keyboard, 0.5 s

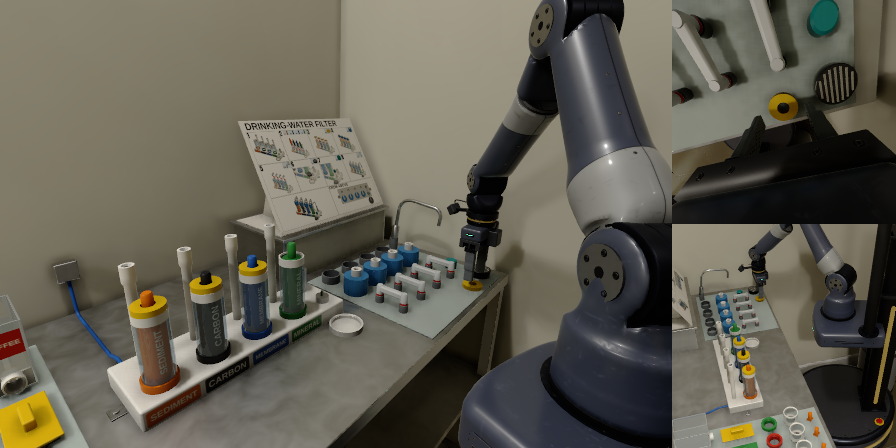R 338 376 805, 0 100 0, 67 0 74, 60. Base. Camera 418, 0 31 95, 100 -1 0

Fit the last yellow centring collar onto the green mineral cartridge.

> a1 f8 s1
